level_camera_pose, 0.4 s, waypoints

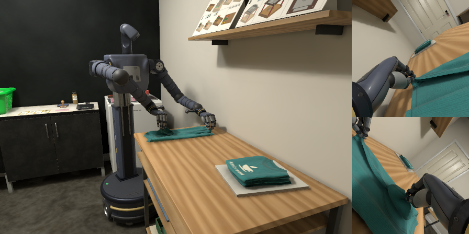R -77 432 1358, 18 86 -48, 62 -48 -62, 0, tips 14 39 124, 22 48 125, 3 48 126, -12 47 121, -28 49 109. L 218 457 1420, 21 80 -57, -32 60 73, 0, tips 14 -46 123, 22 -53 127, 1 -50 126, -12 -47 122, -28 -49 109. Base. Camera 1300, 0 26 97, 100 1 0
R481608589518586452562452438000t500500500i500500500m500500500r500500500l500500500 L554614605521580443468560573000t500500500i500500500m500500500r500500500l500500500 B500500500

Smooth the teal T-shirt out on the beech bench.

R482601585517588456563456436000t506539478i497478489m503488493l500501500 L555612603519583447467556576000t506465478i497525488m504512494r500499500l500499500
